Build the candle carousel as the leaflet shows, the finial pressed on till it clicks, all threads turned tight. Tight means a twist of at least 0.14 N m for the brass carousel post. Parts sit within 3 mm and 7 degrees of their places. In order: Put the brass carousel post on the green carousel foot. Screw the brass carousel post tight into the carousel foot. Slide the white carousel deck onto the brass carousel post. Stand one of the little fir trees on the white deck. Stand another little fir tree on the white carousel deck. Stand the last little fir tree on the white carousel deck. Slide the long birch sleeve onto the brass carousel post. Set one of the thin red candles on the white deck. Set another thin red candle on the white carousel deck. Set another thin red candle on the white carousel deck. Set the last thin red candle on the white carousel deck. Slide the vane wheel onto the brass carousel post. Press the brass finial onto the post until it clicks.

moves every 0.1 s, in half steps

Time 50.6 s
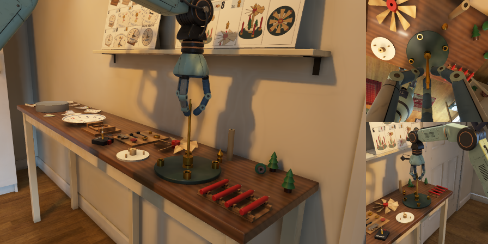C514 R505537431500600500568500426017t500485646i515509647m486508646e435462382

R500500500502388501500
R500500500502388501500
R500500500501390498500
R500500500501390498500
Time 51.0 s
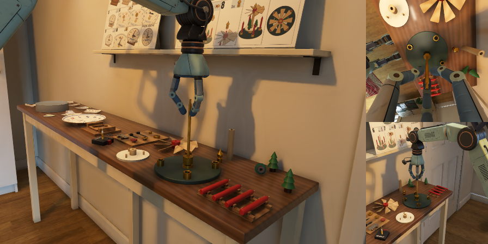C514 R505537431500600500600500502017t500484646i515509647m486508646e435462382

R500500500500390500500
R500500500500390500500
R500500500500390500500
R500500500500390500500
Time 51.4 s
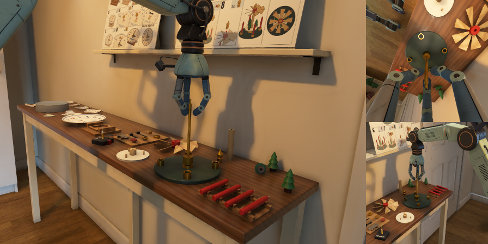C514 R505537431500600500566500575017t500484646i515509647m486508646e435462382

R500500500501390498500
R500500500501388498500
R498500499500390500500
R500500500500390500500
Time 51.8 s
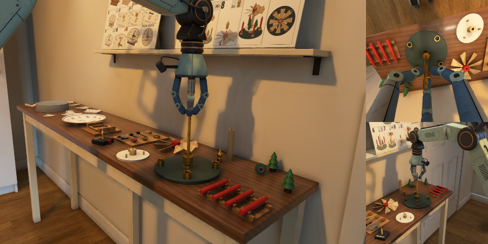C514 R505537431500600500488500599017t500484646i515509647m486508646e435462382

R500500500500390500500
R500500500500388500500
R500500500501388498500
R500500500501388498500
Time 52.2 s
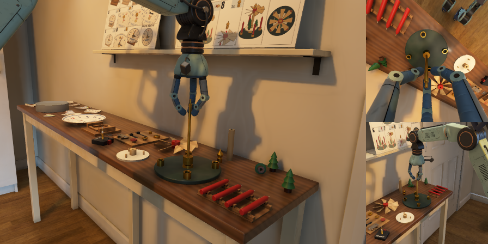C514 R505537431500600500418500557017t500484646i515509647m486508646e435462382

R500498500500388500500
R500500500500390500500
R500500500501390498500
R500500500501398498500
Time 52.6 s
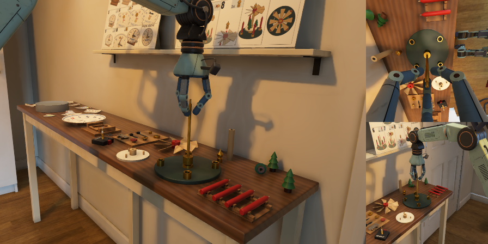C514 R505537431500600500403500477017t500484646i515509647m486508646e435462382

R500500500500436500500
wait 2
R500500500500500500500
hold
Rt500504500i496497500m504498500
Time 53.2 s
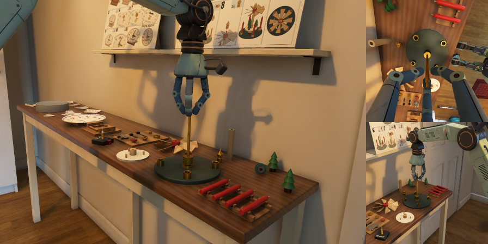C514 R505537431500600500409500459017t500484646i515509647m486508646e435462382

hold
Rt500504500i496497500m504498500
Rt500504500i495497500m504497500
Rt500504500i497499500m504497500
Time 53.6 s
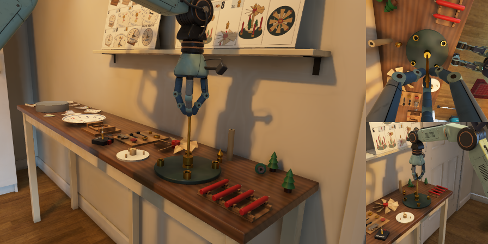C514 R505537431500600500409500459008t500489646i511506647m490506647e435462382

Rt500501500i500500499m504497500
Rt500499500m505497500
Rt500503498i494497497m503498498
Rt500509496i488493494m508495494
Rt500511495i485492492m510494492
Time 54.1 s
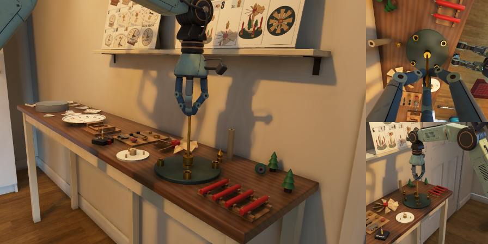C514 R505537431500600500409500459003t500491646i509506647m493503646e435462382

Ri487492493m511494493
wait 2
R500498500500524500500
R500498500500550500500
R500500500500580500500
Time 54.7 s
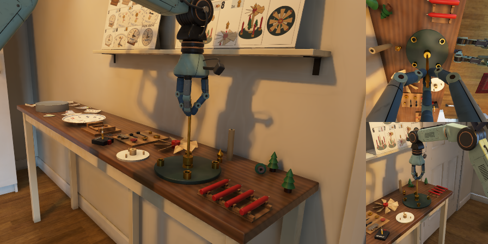C514 R505537431500600500403500477003t500491646i510505647m494504646e435462382

R500500500500602500500
R498500499500612500500i486492492
R498500499499616502500t500511494i484492491m511492492
R498500499499616502500t500513493i482492490m513491491
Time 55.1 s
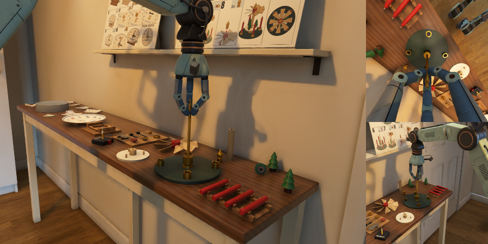C514 R505537431500600500417500555003t500490647i510503647m494504646e435462382

R498500499499616502500i482493489
R496500499500616500500
R496500501500614500500
R496500501499616502500
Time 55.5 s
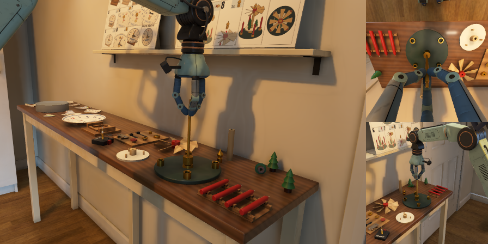C514 R506537431501600500489500599002t500490647i509504646m494504646e435462382

R496500501501616503500i483493490m513490490
R495500503499616502500
R495500503499616502500
R497500503500616500500
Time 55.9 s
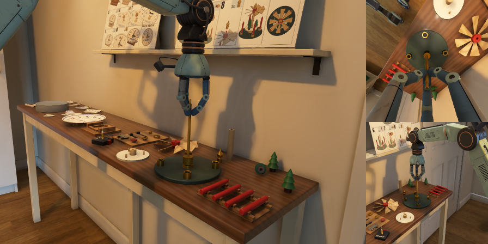C514 R505537431500600500569501572002t500491646i509504646m493504646e436462382

R497498503500616500500
R497498503500616500500
R497500503502616501500m514488489
R497500503502616501500
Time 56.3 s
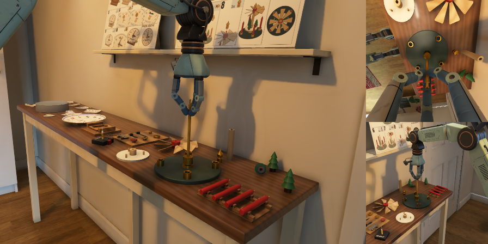C514 R505537431500600500600500493002t500491646i509504646m493504646e435462382

R499500504499614502500
R498500506499614502500
R499498504500614500500
R499498504500616500500
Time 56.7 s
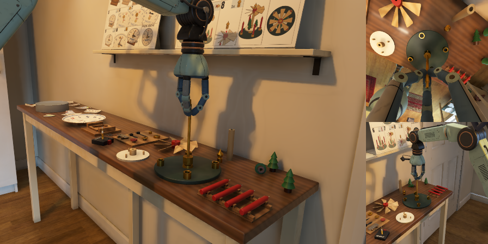C514 R505537431500600500559500419002t500491646i509505647m493504646e435462382

R499500504500616500500
R499500504500616500500
R499498504500616500500
R501500503500616500500
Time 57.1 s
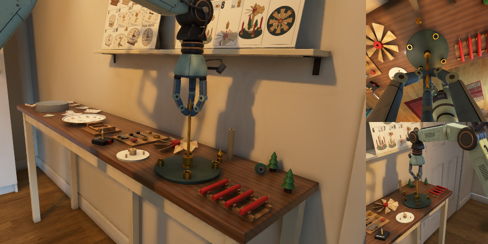C514 R505537431500600500475500403002t500491646i509505647m493504646e435462382

R499500502500606500500
R499498502500568500500i483493490m513487489
R499498502500526500500
hold
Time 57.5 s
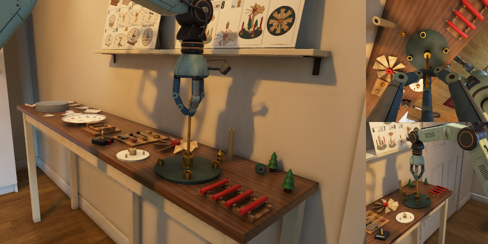C514 R505537431500600500430500428002t500491646i509505647m493504646e435462382

hold
R499500502500450500500t500510495i486495493m510491493
R500500500500402500500t500503498i495498498m503497498
R500498500500388500500t500499500i501500500m499501500
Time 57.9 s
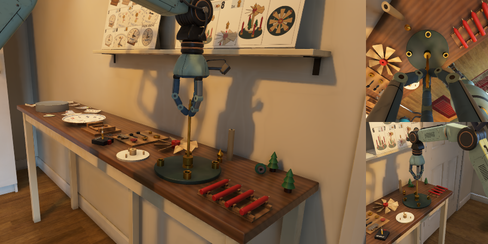C514 R505537431500600500460500408003t500491646i509507647m492504646e435462382

R499500502500388500500t500497500i504500500m498502500
R499500502502388501500t500495500i505500500m497503500
R500500500502390501500t500494500i505501499m495504500
R501500498501390498500t500496500i503501499
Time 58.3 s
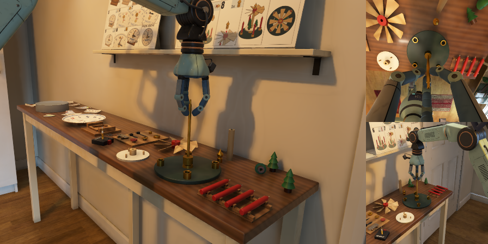C514 R505537431500600500542500409012t500486646i513507647m489506646e435462382

R500500500501388498500i501501499
R500500500500388500500
R502500501500390500500i499500500
R500500500500390500500
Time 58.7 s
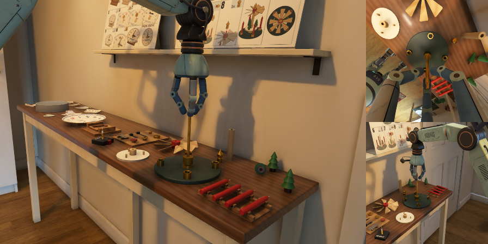C514 R505537431500600500596500471017t500484646i514508646m486508646e435462382

R500500500500390500500
R500500500501388498500
R500500500501390498500
R500500500500388500500
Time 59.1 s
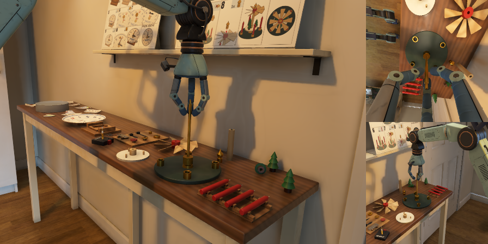C514 R505537431500600500586500551016t500484646i514508646m486508646e435462382

R500500500500388500500
R500500500500390500500
R500500500500390500500
R500500500500388500500
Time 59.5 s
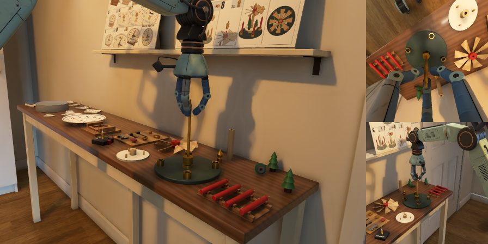C514 R505537431500600500518500598016t500484646i514508646m486508646e435462382

R500500500501390498500
R500500500501388498500
R500500500500388500500
R500500500500390500500
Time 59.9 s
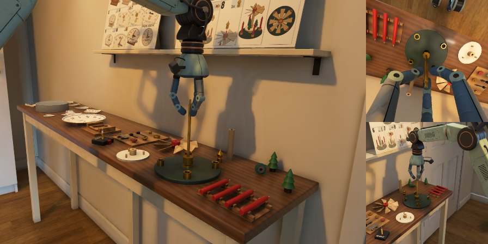C514 R505537431500600500439500579016t500484646i514508646m486508646e435462382

R500500500501390498500
R500500500501390498500
R500500500500390500500
R500500500500390500500
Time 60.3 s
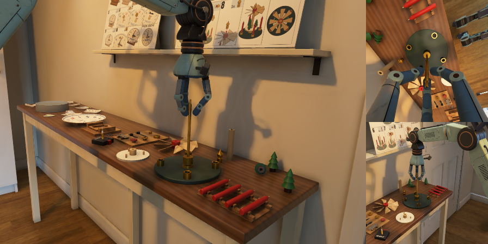C514 R505537431500600500400500508016t500484646i514508646m486508646e435462382

R500500500501396498500
R500500500501436498500
R500500500500478500500
hold
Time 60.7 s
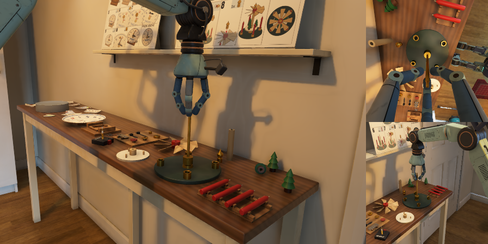C514 R505537431500600500409500459016t500484646i514508646m486508646e435462382

hold
Rt500504500i496498500m504498500
hold
Rt500504500i496498500m504497500
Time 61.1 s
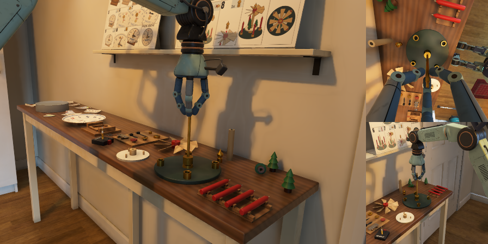C514 R505537431500600500409500459010t500487646i511506647m489507647e435462382

Rt500504500i496498500m504497500
Rt500504500i501500500m504497500
Ri501500500m505497500
Rt500499500m505497500
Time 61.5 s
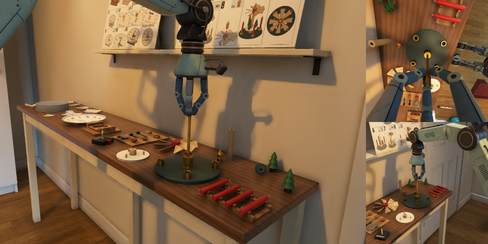C514 R505537431500600500409500459005t500490647i512507647m492504647e435462382

Rt500503499i495497498m503498498
Rt500508496i489494494m508495494
Rt500511494i487493492m511494492
Rt500510495i488493493
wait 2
R501500498500524500500
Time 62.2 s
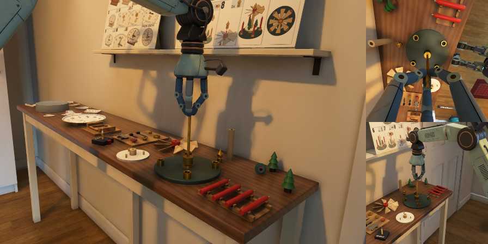C514 R505537431500600500409500459002t500491646i510506646m494504646e435462382

R501500498500550500500
R500500500500580500500
R498500499499602502500t500510494i487493492m511493492
R499500497499612502500t500511494i484493491m512491491
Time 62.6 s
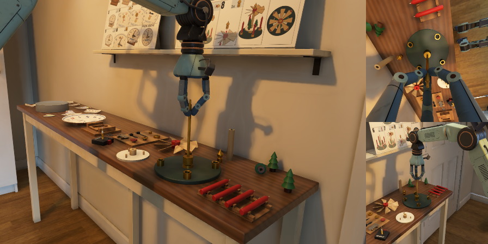C514 R505537431500600500401500514003t500491646i511504646m495504646e435462382

R499500497499616502500t500513493i482493490m513490490
R499498497499618502500
R496498499499616502500m513491491
R496500499499616502500i483493490
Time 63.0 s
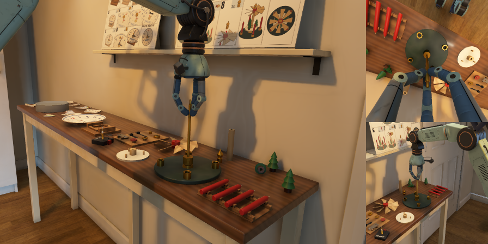C514 R506537431500600500448500585002t500491646i510504646m494504646e436462382

R496500499499616502500
R496498501499616502500
R493500502499616502500
R493500502500614500500
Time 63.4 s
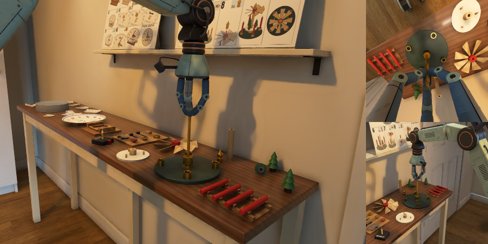C514 R506537431500600500533500595002t500491646i510504646m494504646e436462382

R495498503500614500500
R494500504499614502500m513490490
R496500505499618502500
R496498505502616501500
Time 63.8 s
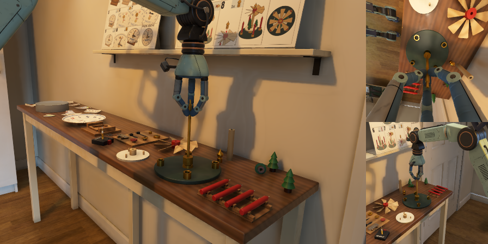C514 R505537430500600499593500536002t500491646i510505646m494504646e436462382

R496500505502616501500
R498500506500616500500
R498500506499616502500
R498500506502616501500
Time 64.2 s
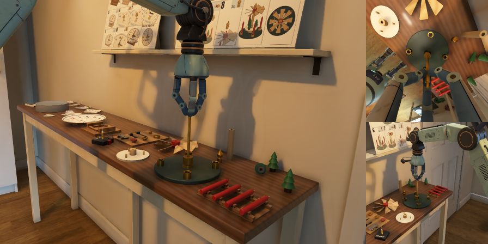C514 R505537430500600499587500451002t500492646i510505646m494504646e435462382

R500498506500616500500
R500498506500616500500
R501500504500614500500
R501500503500614500500t501512493m513488490
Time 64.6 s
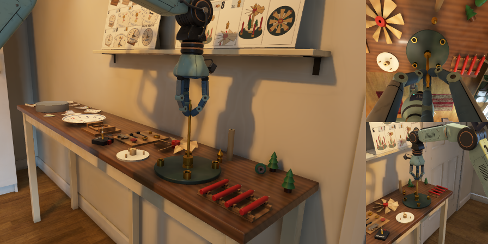C514 R505538431500600500519500402002t500492646i510505646m494504646e435462382

R503500503500616500500
R501498503500616500500
R502498501500608500500
R502500501500566500500
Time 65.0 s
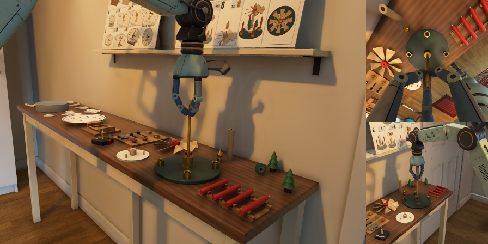C514 R505538431500600500438500422002t500492646i510505646m494504646e435462382

R502500501500522500500
hold
R500498500500500500500
hold
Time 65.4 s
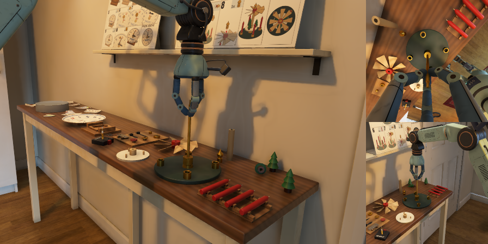C514 R505538431500600500430500428002t500492646i510505646m494504646e435462382

R501500498500492500500t501509495i487495493m510492493
R503500499500452500500t500503498i495498498m503497498
R502498501500408500500t500499500i501500500m499501500
R502500501501392498500t500497500i503501500m498502500
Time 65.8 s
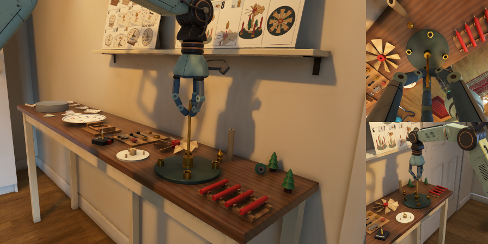C514 R505537431500600500470500405005t500490646i511507647m492505647e436462382

R500500500501392498500t500495500i505502500m497502500
R500500500500394500500t500494500i505502500m495503500
R500500500500394500500i502501500m495504499
R500500500500394500500m497502500
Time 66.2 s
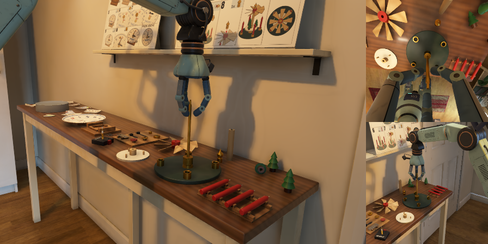C514 R505537431500600500548500412016t500484646i515508647m487508646e435462382

R500500500500394500500i499500500
R500500500502392501500
R500500500502392501500
R501500498500394500500
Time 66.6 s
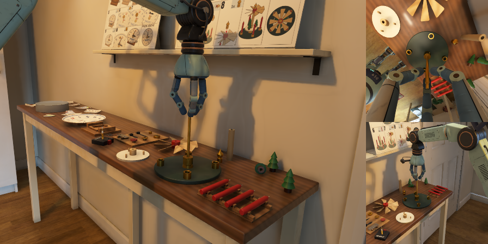C514 R505537431500600500597500474017t500484646i514508647m486508646e435462382

R502500501501394498500
R502500501501394498500
R500500500500394500500
R500500500500394500500
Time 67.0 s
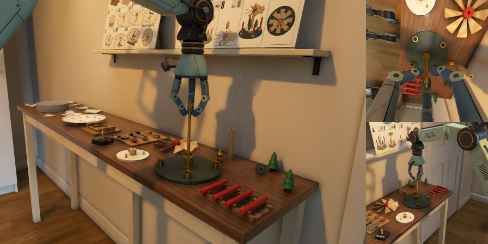C514 R505537431500600500586500551017t500484646i514508647m486508646e436462382

R500500500500394500500
R500500500501392498500
R500500500501394498500
R500500500500394500500
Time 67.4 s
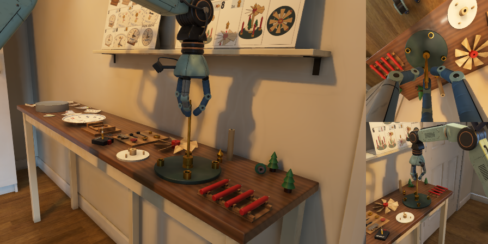C514 R505537431500600500522500598017t500484646i514508647m486508646e435462382

R500502500500394500500
R500502500500394500500
R500500500501394498500
R500500500501394498500
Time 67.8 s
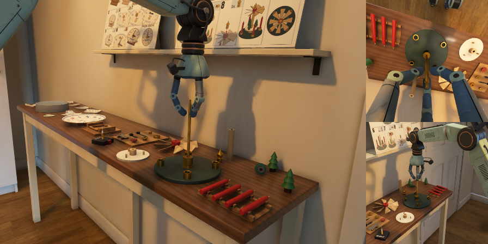C514 R505538431500600500445500584017t500484646i514508647m486508646e436462382

R500498500500400500500
R500500500500438500500
hold
R500500500
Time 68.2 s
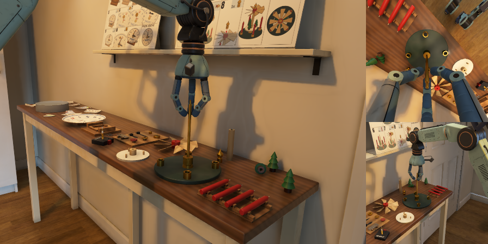C514 R505538431500600500418500558017t500484646i514508647m486508646e436462382

hold
hold
hold
R502498501
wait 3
Rt500504500i496498500m504498500
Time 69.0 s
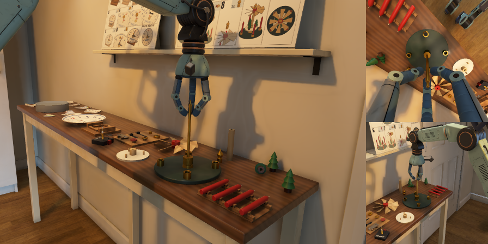C514 R506537431500600500418500558016t500484646i514508647m486508646e436462382

hold
Rt500504500i496498500m504497500
Rt500504500i495497500m504497500
Rt500504500i499500500m504497500
